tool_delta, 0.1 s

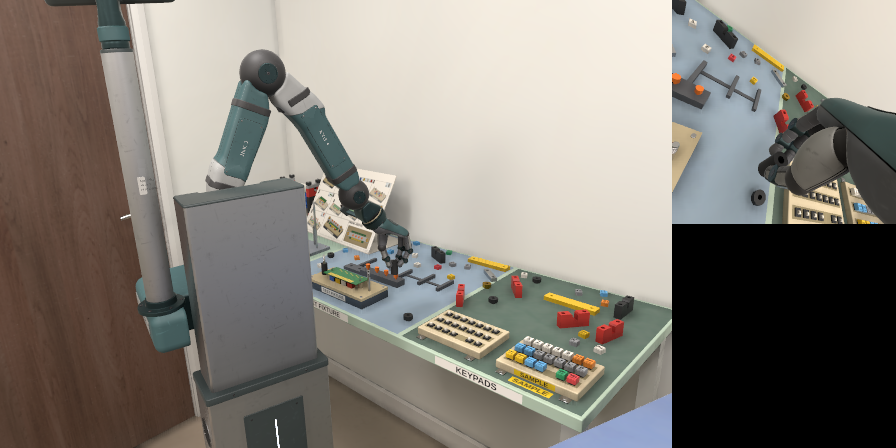R 126 510 1271, 0 100 0, 93 0 37, 11, tips 15 33 124, 24 59 125, 6 59 125. Base. Camera 1518, -2 30 96, 100 6 0

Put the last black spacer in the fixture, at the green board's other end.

R500500500500500500489t501509497i499495498m500496498 B500500548
